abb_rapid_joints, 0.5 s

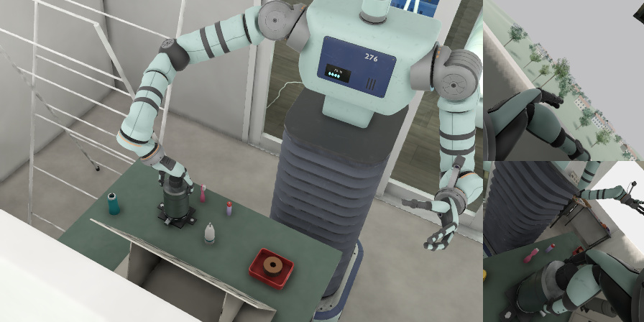R joints 33 62 -38 79 135 -95 -62, 420 -338 122, 0 0 -100, -18 98 0, 66, tips 12 3 105, 20 83 106, 5 79 105. L joints 5 20 11 131 45 -44 101, 475 260 406, 64 -75 14, -76 -65 -1, 81, tips 13 10 103, 18 -89 104, 3 -89 105. Torso joints 344. Base. Camera 1198 174 1188, -64 -27 -72, -44 90 6
T_ROB_R: MoveAbsJ [33.4,61.9,-37.7,79.4,135.4,-95.2,-62.2], vmax, fine, tool0;
T_ROB_R: g_MoveTo 65.5;
T_ROB_R: Set_thumb [11.9,2.7,104.8];
T_ROB_R: Set_index [19.9,82.7,106.4];
T_ROB_R: Set_middle [4.8,79.1,105.3];
T_ROB_L: MoveAbsJ [5.2,20.0,11.4,131.0,45.0,-44.1,101.2], vmax, fine, tool0;
T_ROB_L: g_MoveTo 80.6;
T_ROB_L: Set_thumb [12.7,10.3,103.3];
T_ROB_L: Set_index [17.8,-89.0,104.3];
T_ROB_L: Set_middle [3.4,-89.5,105.3];
Set_torso [344.5];
Set_base [0.0,0.0,0.0];

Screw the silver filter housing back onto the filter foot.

T_ROB_R: MoveAbsJ [28.8,64.2,-35.2,84.4,130.0,-83.8,-55.3], vmax, fine, tool0;
T_ROB_R: g_MoveTo 50.2;
T_ROB_R: Set_thumb [13.7,19.6,103.8];
T_ROB_R: Set_index [19.8,78.2,107.6];
T_ROB_R: Set_middle [5.1,67.0,104.3];
Set_base [0.2,-0.1,0.0];
